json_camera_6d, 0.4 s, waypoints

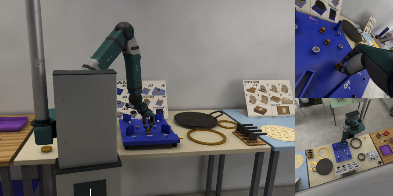R 6 183 1524, -3 97 26, 76 -15 64, 3, tips 16 35 124, 16 60 125, 7 45 63. Base. Camera 1464, 3 -97 -26
{"arm": {"position": [0.006, 0.183, 1.524], "rotation": [-0.652, -0.214, 0.727, 0.758, -0.148, 0.635], "gripper": 0.003, "thumb": [0.016, 0.035, 0.124], "index": [0.016, 0.060, 0.125], "middle": [0.007, 0.045, 0.063]}, "base": [0.000, 0.000, 0.000]}

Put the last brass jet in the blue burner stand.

{"arm": {"position": [0.006, 0.190, 1.526], "rotation": [-0.652, -0.214, 0.728, 0.758, -0.148, 0.635], "gripper": 0.000, "thumb": [0.016, 0.043, 0.121], "index": [0.016, 0.052, 0.123], "middle": [0.007, 0.045, 0.063]}, "base": [0.000, 0.000, 0.000]}
